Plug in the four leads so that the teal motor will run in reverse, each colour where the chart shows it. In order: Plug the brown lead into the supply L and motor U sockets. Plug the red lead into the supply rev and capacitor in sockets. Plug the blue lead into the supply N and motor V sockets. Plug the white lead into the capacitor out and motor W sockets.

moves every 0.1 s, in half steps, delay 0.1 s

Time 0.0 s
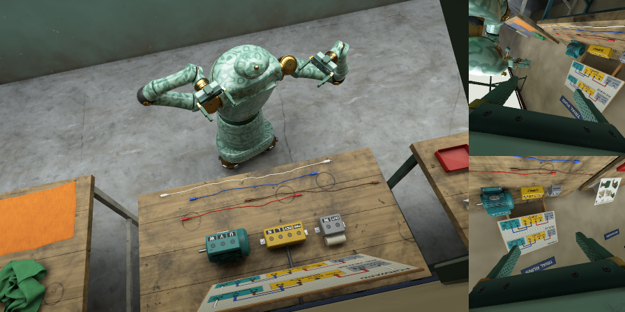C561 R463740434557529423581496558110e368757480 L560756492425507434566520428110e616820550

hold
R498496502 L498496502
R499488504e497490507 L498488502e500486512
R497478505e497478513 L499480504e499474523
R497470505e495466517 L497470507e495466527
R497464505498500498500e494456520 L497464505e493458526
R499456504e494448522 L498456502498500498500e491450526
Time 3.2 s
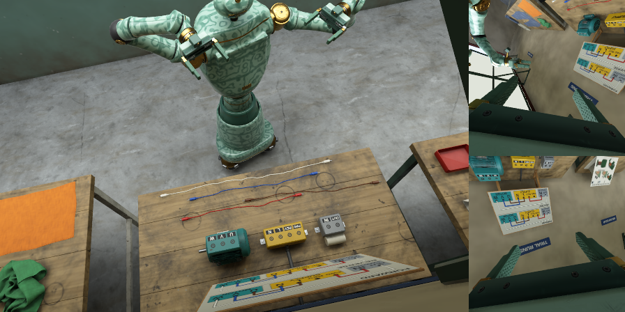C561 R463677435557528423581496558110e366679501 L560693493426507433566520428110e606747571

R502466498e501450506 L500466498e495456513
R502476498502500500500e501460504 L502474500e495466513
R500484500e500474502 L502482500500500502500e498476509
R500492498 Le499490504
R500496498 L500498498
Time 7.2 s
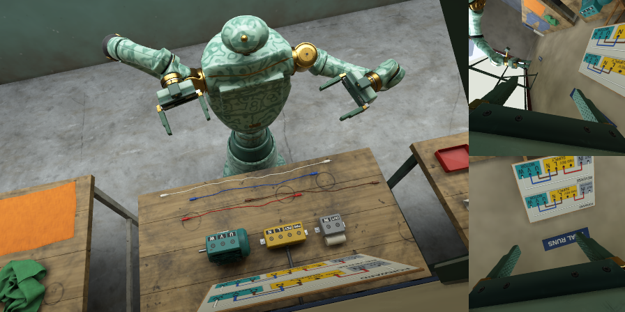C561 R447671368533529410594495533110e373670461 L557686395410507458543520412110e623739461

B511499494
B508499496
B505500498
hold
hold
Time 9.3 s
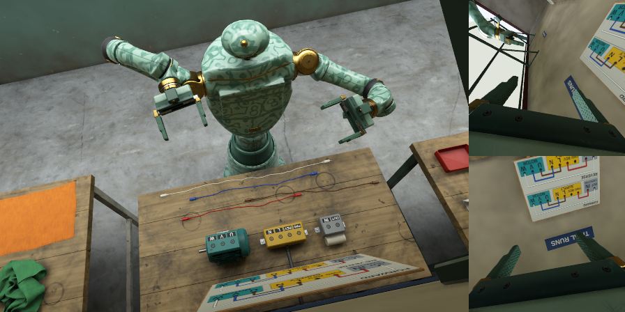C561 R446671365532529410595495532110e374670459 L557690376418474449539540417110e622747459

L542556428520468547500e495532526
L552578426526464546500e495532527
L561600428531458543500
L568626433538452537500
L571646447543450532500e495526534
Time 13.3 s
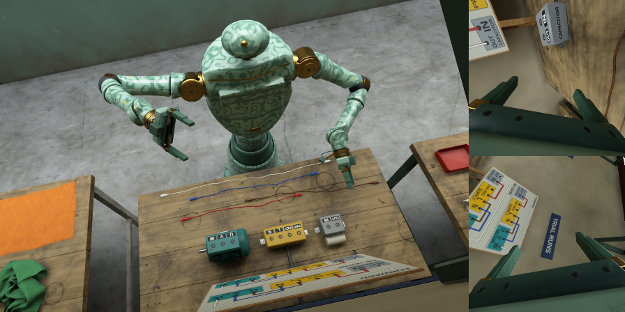C561 R446678358577486438519412544110e357706444 L596794368522542412535581547110e617763481

R462544426534510430500e496588452
R469572417542514436500
R482604414552518444500
R502632422560518453500e520584449 L500500502
R526654437565514466500e530580447
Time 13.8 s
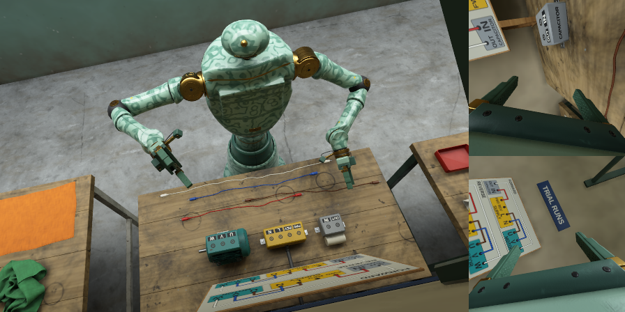C561 R440700337556477420469405506110e359729430 L596794369522542412535581547110e617763481

R546672454567510480500e533574450
R556674464565510497500e538564447
R556660474558508515500e544550444
R557648488551504530500
R558632504545500538500
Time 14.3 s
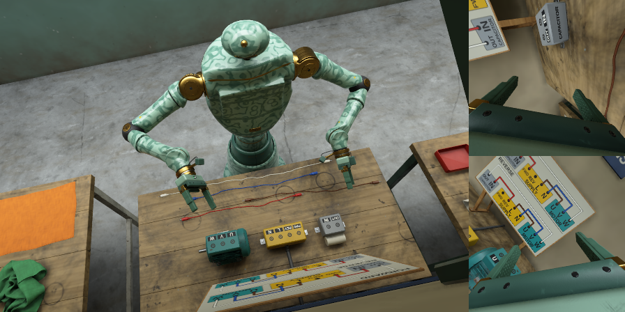C561 R454743328547523415469414459110e370745416 L596794369522542412535581547110e618763481

R557614519539494539500
R555600528533488540500
R548582533528484539500
R540566535524482536500
R529552531518484529500
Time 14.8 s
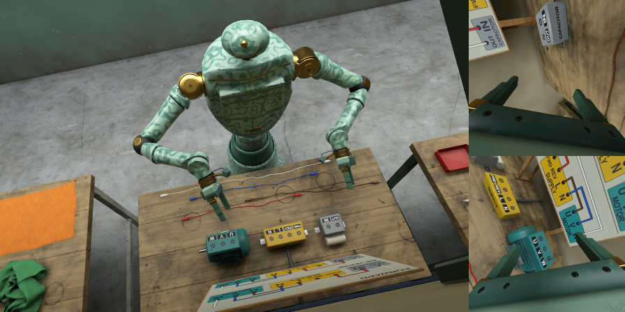C561 R467768335540561432504424435110e381749404 L596794369522542412535581547110e618763481

R522538526513486524500
R514524520510490516500
R508512511504494509500
hold
hold
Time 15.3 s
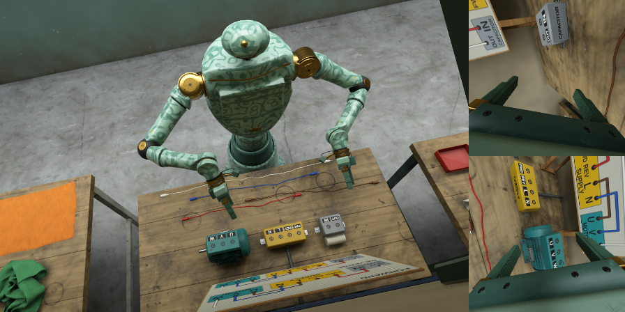C561 R471774339537570439519430431110e385749401 L596794369522542412535581547110e618763481

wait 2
R501504506506502501490 L504502501502498500490
R504512509511502502481 L511506504506492499481
R511522514519504504500 L520510506512486498500
R515532521528506506490 L528516508516480499490
R518540527533508510500 L537520511520476498500
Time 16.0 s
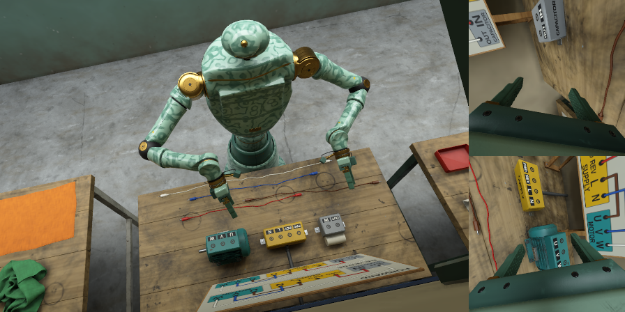C561 R472777341534577446518438424081e389748398 L599796369529547416532577554081e617765479

R518544529533508512490 L539520512524474497490
R518542529531506514500 L539522512526476497500
R519544531532506518490 L540522514526476499490
R519544531531508520500 L540524516528476498500
R519544533528508525491 L540524516529476500491
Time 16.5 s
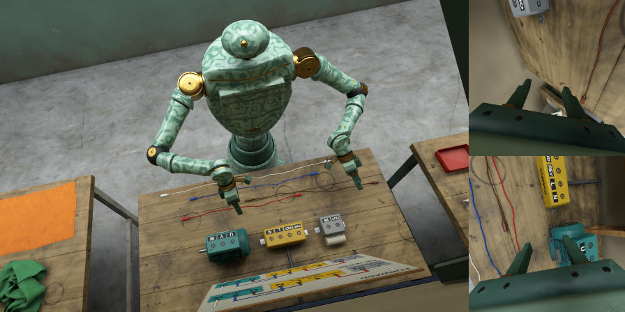C561 R477789349520593469519466408061e401748391 L610802373546563437519562576061e614768473

R517546533526506527500 L540524514529478500500
R517546533524506528494 L540522516531480502494
R517544531519506531500 L540522516533482503500
R517544531515506532500 L540524516533484503500
R518544529511508534500 L541524518534484505500
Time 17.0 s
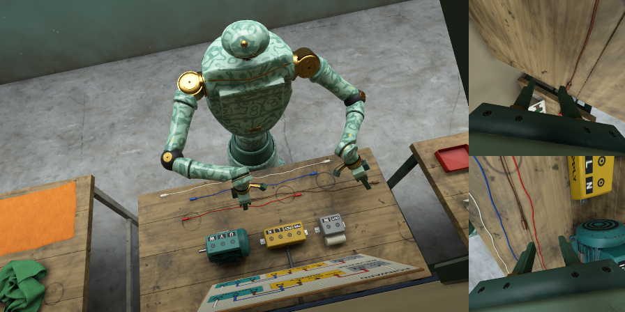C561 R481802357493599489518490402046e418747385 L620809377553578466502538592046e610770464

R518546529509508535500 L541522518534486507500
R518544529505506534500 L538522517532488508500
R516540527503506532500 L536520515530492508500
R513532524500506529500 L528516515526494507500
R512526518497504523500 L523512512520496506500
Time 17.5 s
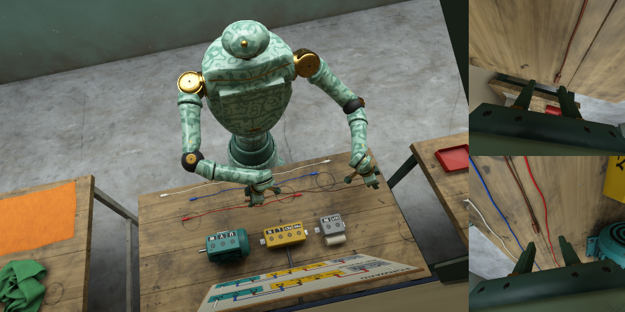C561 R486813364463593496513501401046e439747384 L630815381549587496491510599046e608770455

R507518513497502515500 L516508507513498505500
R504510507498500509500 L509504504507498503500
R501504504499500504500 L505500503
L500500502502500500500
L500498502
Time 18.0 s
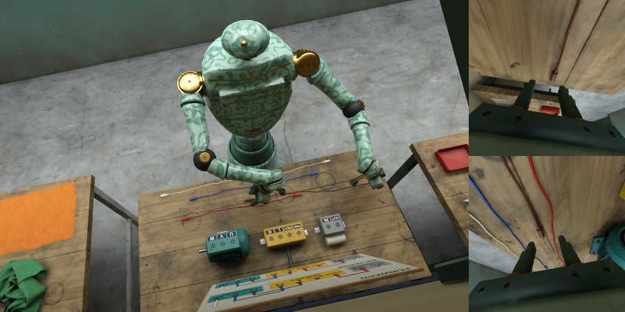C561 R487817366453588494511500401046e445748385 L633817382546588505489501599046e607769452

hold
R498500500500500500490 L500498502500500500490
R495502505 L501502506
R489508508500500500481 L504508511500500500489
R482520514 L505520515
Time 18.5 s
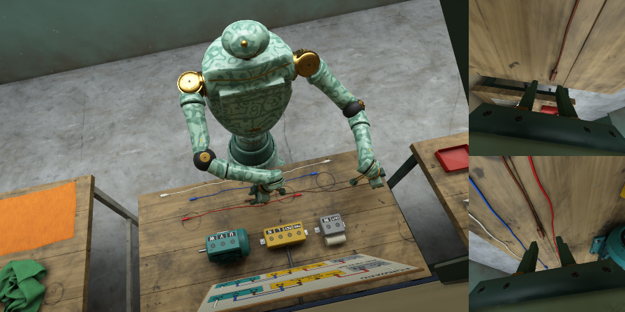C561 R487817367453588494511500401025e444749385 L634817383546588505489500599025e607769453

R479534515500498500496 L506532517500498498496
R484542511 L505538513
R493542506 L501536506
R500532502 L500528502
R500518500 L500516500
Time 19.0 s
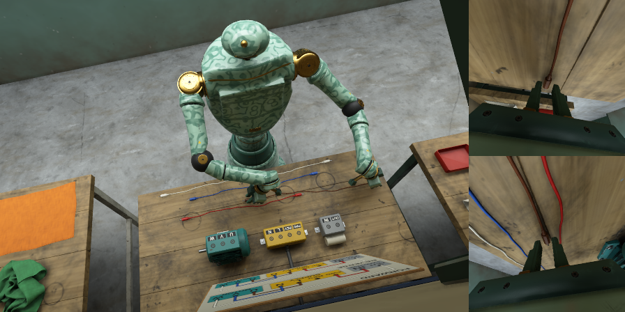C561 R483827369453588494512500401021e442755387 L635826386547588506488500599021e607771455

R500506500
L498502500
hold
hold
R500504500
R500506500
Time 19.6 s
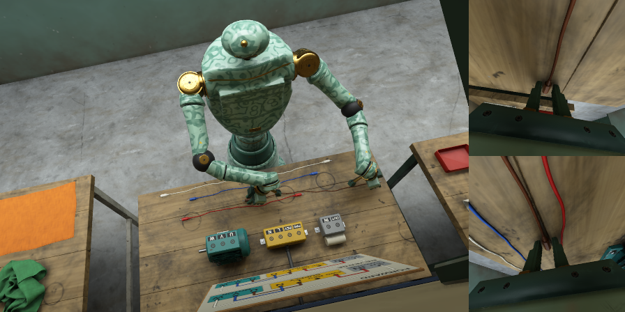C561 R483828369453588494512500401021e442755387 L635827386547588505488500599021e606771455

hold
hold
R500504502 L498500500
R500502502502500498479 L498500500500500502479
hold
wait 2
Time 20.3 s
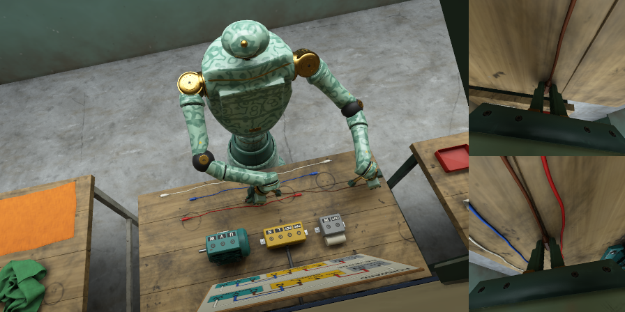C561 R483828369454588494512500401012e442755387 L635827386547588505488500599012e606771455

R498500502 L500498502
R498496502 L500492500
R498488500 L498480500
R500476498497502496500 L489464496496498503500
R502466498496506493500 L478454492493496506500
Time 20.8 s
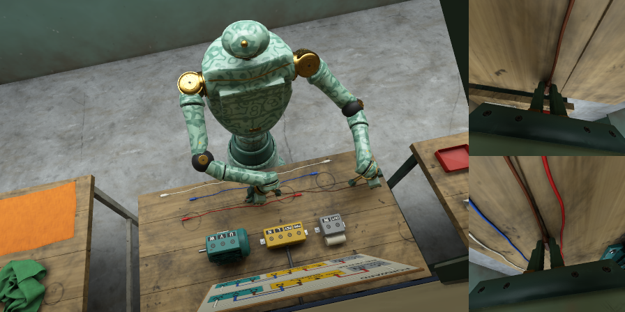C561 R483826369455589494512499401012e441754387 L634823386546589505488501599012e607770456

R502456498493510485500e465480491 L458448486488490513500
R499448494489514478500 L439448480484484520500
R498444490487516474500 L423452473480482522500
R498444488487518474500 L416458468478480523500
R497444486488518472500 L412464467478480523500
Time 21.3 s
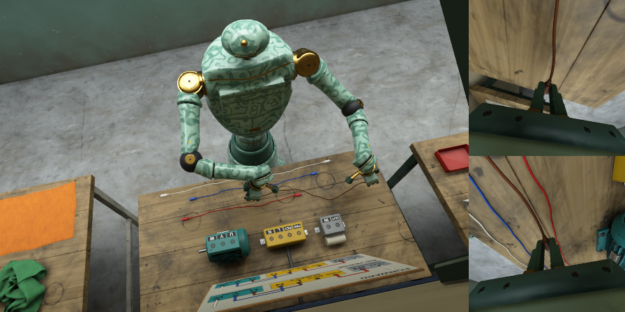C561 R483813367472595489498488401012e428747384 L618811380531595495474513596012e606771454

R494444483488518472500 L409468466479480525500
R490446480486516472500 L409474466479482525500
R489446478486516472500 L409478466478482523500e472518481
R488448474486516472500 L409480466478482523500e467522480
R488450470486518472500 L409480464478480523500e465520481
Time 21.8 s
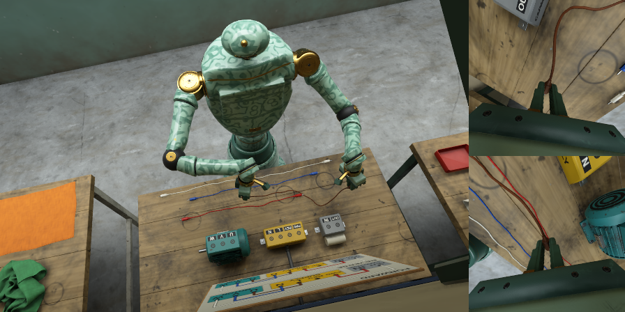C561 R481797361497598479476479405012e412742385 L592803369511597478452524584012e599775449

R485452466486518472500 L408482462478480523500e463520481
R483454465486518472500 L408484462478482523500e460520484
R482458463486516472500 L408486462478482523500e458522484
R481458459486516472500 L408486460477482525500e454524487
R481462457486518472500 L408488458477482525500e451524488
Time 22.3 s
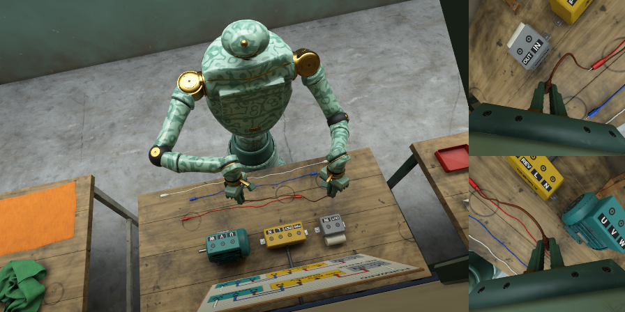C561 R476786350517592466456476413012e399742389 L568799359496592460432527569012e588780444

R480462453486518472500 L410488457476482523500e447522489
R480466451486518472500 L410490457476482523500
R477470450484518471500 L411490457476482523500
R479474447484518471500 L413492455476480523500
R480478445486516472500 L413494455478480523500
